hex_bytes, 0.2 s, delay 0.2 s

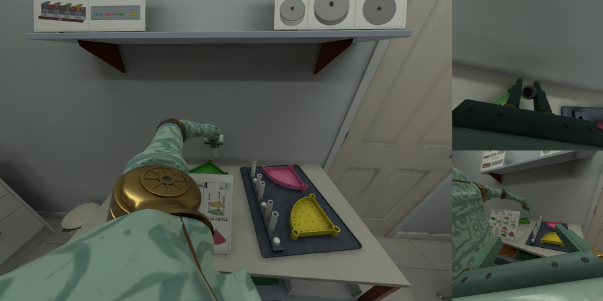R 345 255 -111, -40 7 91, 90 -17 41, 110. L -67 472 819, 2 76 65, 100 2 -6, 22. Base. Head 66 32. Camera 638, 0 53 85, 100 0 0

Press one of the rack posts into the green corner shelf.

8008008008008008000007E37B883D80E7FF7DBFEF800800800800800
